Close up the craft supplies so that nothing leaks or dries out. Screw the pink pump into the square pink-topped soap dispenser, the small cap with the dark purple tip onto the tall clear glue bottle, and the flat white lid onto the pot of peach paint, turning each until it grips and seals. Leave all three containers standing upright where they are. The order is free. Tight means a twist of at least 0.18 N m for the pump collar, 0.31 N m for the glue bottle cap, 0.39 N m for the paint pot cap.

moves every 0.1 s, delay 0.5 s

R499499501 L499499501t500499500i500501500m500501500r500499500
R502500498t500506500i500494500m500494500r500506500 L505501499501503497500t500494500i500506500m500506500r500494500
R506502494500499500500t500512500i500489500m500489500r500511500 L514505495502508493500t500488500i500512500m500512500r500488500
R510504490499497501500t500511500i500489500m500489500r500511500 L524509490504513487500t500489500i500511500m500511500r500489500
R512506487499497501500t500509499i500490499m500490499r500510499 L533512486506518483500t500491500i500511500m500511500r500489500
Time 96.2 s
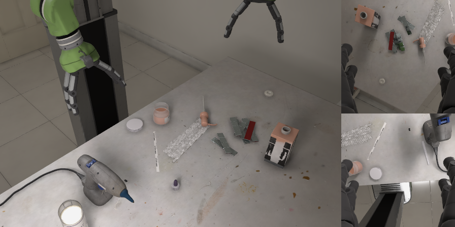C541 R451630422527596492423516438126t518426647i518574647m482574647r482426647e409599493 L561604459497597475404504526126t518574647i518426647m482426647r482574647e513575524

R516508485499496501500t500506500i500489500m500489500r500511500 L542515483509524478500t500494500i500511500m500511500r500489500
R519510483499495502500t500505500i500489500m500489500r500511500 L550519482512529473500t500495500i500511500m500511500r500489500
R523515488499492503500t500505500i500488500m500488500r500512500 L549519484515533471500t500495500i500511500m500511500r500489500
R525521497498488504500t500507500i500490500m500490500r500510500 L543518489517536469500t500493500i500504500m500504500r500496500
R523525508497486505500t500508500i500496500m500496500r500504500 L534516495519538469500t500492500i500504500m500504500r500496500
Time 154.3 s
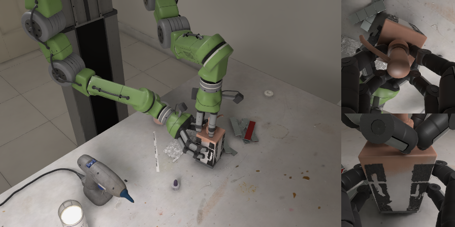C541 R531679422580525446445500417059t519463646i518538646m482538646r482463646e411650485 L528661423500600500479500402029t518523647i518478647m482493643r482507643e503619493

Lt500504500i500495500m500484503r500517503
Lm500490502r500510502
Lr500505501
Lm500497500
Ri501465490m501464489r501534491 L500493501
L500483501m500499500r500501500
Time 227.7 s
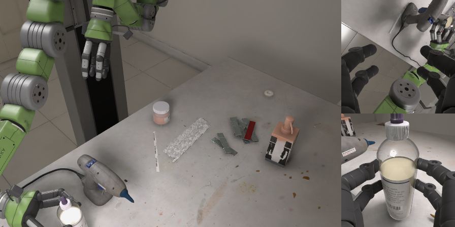C541 R443671352598518489488501401042t518472646i518530646m482530646r482471646e399633430 L448625440484586452502452412062t518539647i518461646m482461647r482539646e474621527

Rt500499500i500501500m500501500r500499500
Rt500499500i500501500m500501500
Rt500499500i500501500m500501500r500499500
Rt500499500i500501500m500501500r500499500
Rt500493500i500506500m500506500r500493500
Rt500488500i500512500m500512500r500488500
Rt500490500i500509500m500509500r500491500
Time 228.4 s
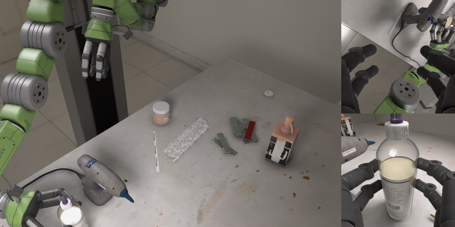C541 R443671352598518488488501401047t518469646i518532647m482532647r482468647e399633430 L448625440484586452502452412062t518539647i518461646m482461647r482539646e474621527

Rt500495500i500504500m500504500
Rr500499500
hold
R497498502
R488496504
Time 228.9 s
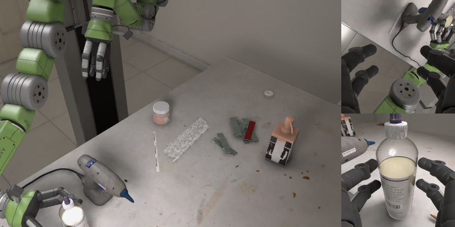C541 R443671352598517488488501401061t518461646i518539647m482539647r482462647e399633430 L448625440484586452502452412062t518539647i518461646m482461647r482539646e474621527

R478492506
R469487506
R466481508500499503500
R467475511501499510500
R475471513502500514500
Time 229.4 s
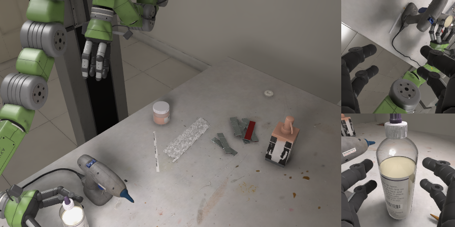C541 R442671352598517488488501401070t518457646i518543647m482543647r482457647e399633430 L448625440484586452502452412062t518539647i518461646m482461647r482539646e474621527

R488473513502500516500
R498478511502499516500t500496501i500504500m500505500r500496500
R501484508501499512500t500490501i500510500m500510500r500490500
R501490505501500508500t500489500i500512500m500512500r500488500
R500495503
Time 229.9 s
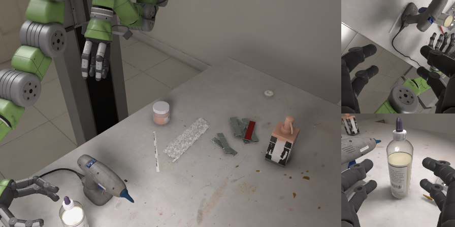C541 R426663356596524489488500401070t518457646i518543647m482543647r482457647e393631433 L448625440484587452502452412062t518539647i518461646m482461647r482539646e474621527

hold
hold
hold
hold
hold
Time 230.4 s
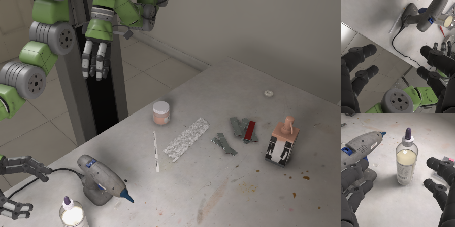C541 R423654360587547489488500401087t518448647i518551647m482551647r482449647e396630439 L448625440484587452502452412062t518539647i518461646m482461647r482539646e474621527

R501499501
hold
hold
hold
hold
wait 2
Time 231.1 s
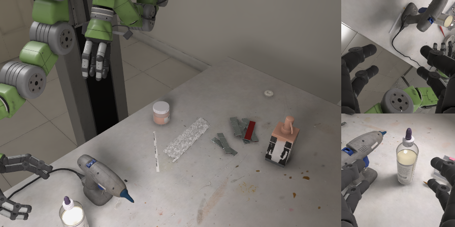C541 R423654360587548490488501401094t518445646i518555647m482555647r482445647e396630439 L448625440484586452502452412062t518539647i518461646m482461647r482539646e474621527

hold
hold
hold
hold
hold
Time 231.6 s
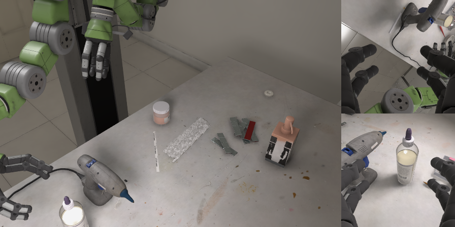C541 R423654360587548490488500401094t518445646i518555647m482555647r482445647e396630439 L448625440484586452502452412062t518539647i518461646m482461647r482539646e474621527

hold
hold
hold
hold
hold
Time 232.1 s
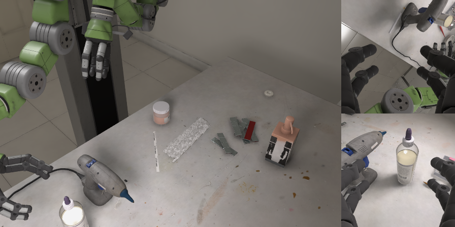C541 R423654360587548490488501401094t518445646i518555647m482555647r482445647e396630439 L448625440484586452502452412062t518539647i518461646m482461647r482539646e474621527

done
